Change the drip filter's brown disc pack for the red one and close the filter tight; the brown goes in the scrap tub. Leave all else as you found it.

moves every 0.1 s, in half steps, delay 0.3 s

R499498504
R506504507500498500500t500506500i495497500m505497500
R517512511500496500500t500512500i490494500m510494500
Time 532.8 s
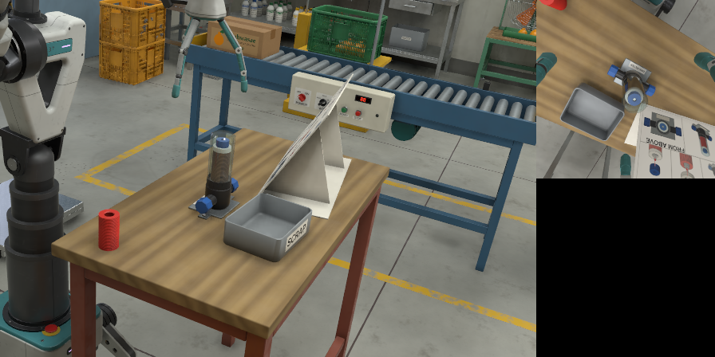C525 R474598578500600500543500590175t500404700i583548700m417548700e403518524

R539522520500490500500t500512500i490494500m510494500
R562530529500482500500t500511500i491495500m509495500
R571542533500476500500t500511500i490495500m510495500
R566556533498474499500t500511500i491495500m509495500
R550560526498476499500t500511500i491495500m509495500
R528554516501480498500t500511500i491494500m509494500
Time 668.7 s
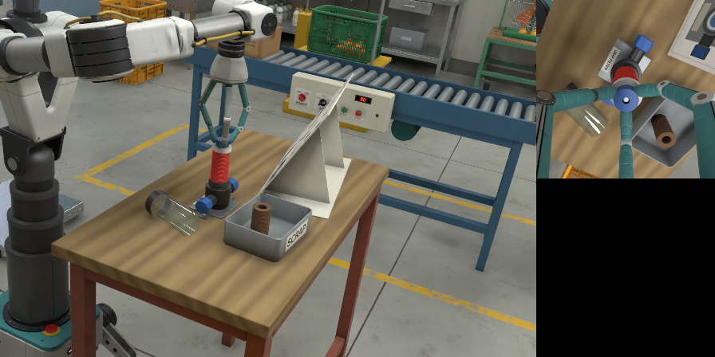C525 R489633584500600500584500446023t500482698i517509699m485509699e435567513

R499498502500632500500e492474503
R499498502500632500500
R499498502500630500500t500513496i481491494m517490494
R499498502500630500500t500515495i479490492m520489492
R499498502500630500500
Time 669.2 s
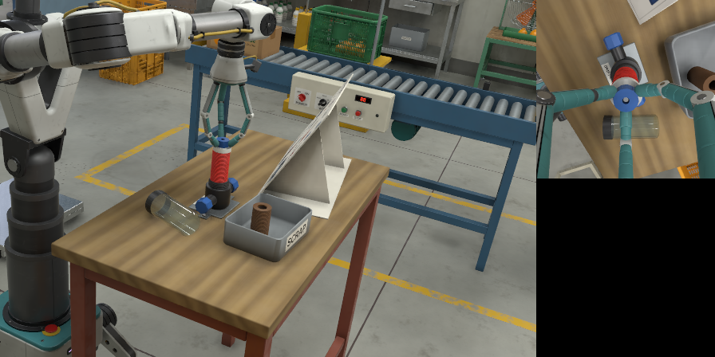C525 R489633584500600500506500400024t500482698i517509699m484509699e434562514

R499498502499632502500e491472507
R499498502500632500500t500517494i478488491m522487491
R499498502500632500500t500518494i476487491m523487490
R499498502500630500500m524487490
R497498501500626500500
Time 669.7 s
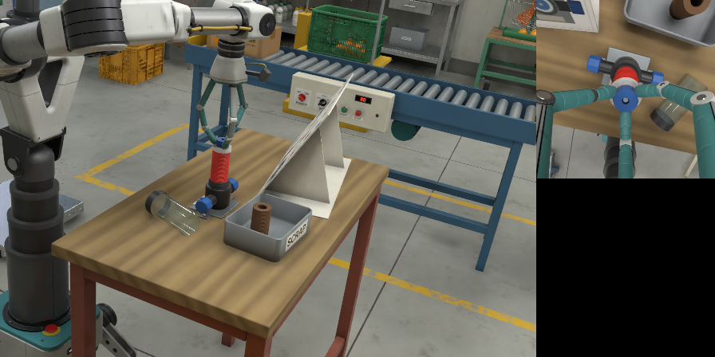C525 R489633584500600500423500436023t500482698i516509699m484509699e432556515

R499498502500618500500
R497498501500604500500
R497498501500588500500e492476510
R497498501500574500500
R499498502500564500500
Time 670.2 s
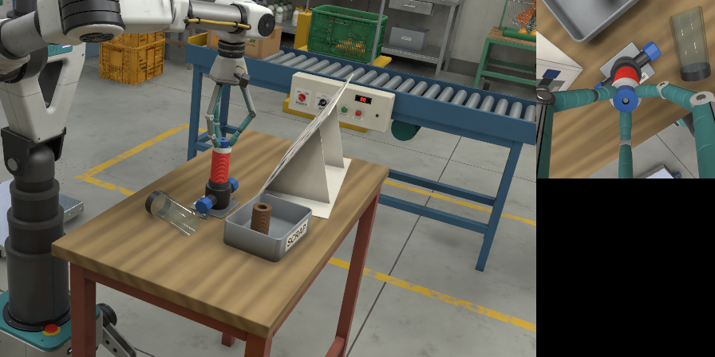C525 R489633584500600500404500528023t500482698i516509699m484509699e430551517

R499498504500558500500
R499498502500556500500
R497498503499554502500
R497498503500554500500
R497498501500554500500
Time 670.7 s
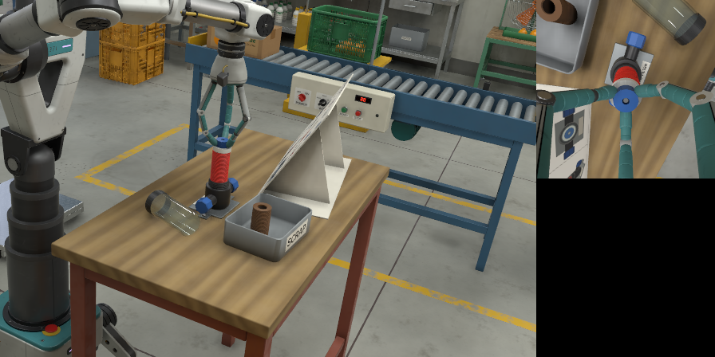C525 R489633584500600500425500566023t500482698i516509699m485510699e429547519

R497498503498554499500
R497498503500548500500i475489490m522484490
R497498503500538500500
R497498503500526500500i474491490m521482490
R499498504500520500500i473493491m520480490
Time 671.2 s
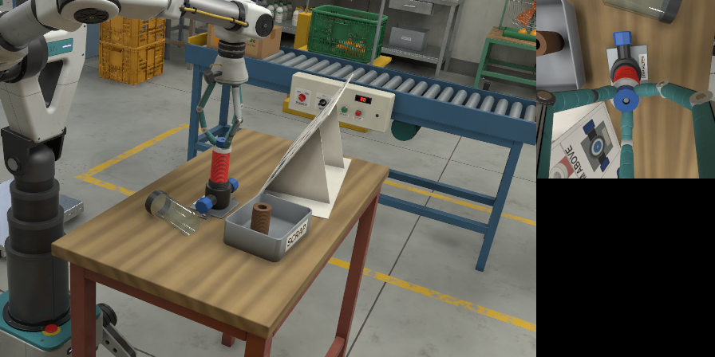C525 R489633584500600500459500591024t500482698i517507699m486512699e428544520

R499498504500518500500
R499498502500520500500i473495491m519478490
R499498504500500500500
Ri472496491m519477490
hold
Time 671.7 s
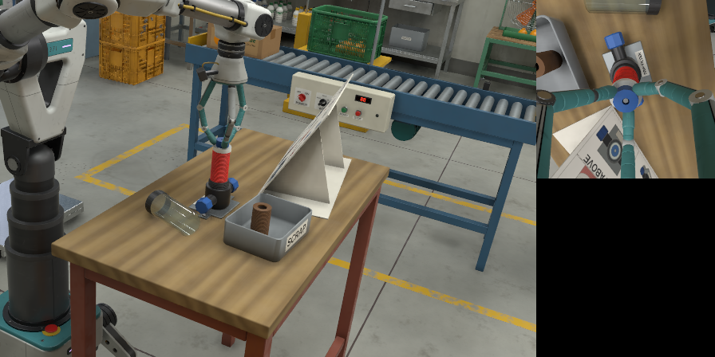C525 R489633584500600500473500596023t500482698i517506699m486513699e427543521

hold
Ri472497491
Rt500516495i477493492m520483491
R499498504498498499500t500507498i489498497m509491497
Rt500499500i501499500m499500500
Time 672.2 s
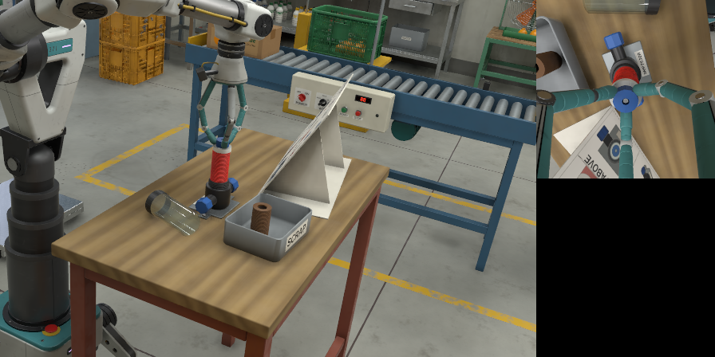C525 R489633584500600501472500596024t500482698i516508699m484510699e428543521

R499498504498496499500m499500500
R499498502500494500500t500499500i501501500m498500500
R499492502500486500500t500499500i501502500m498500500
R499484502500476500500t500497500i503503500m497501500
R499470502500454500500t500490500i508506500m492504500
R496460500500430500500t500485501i512509500m487507500
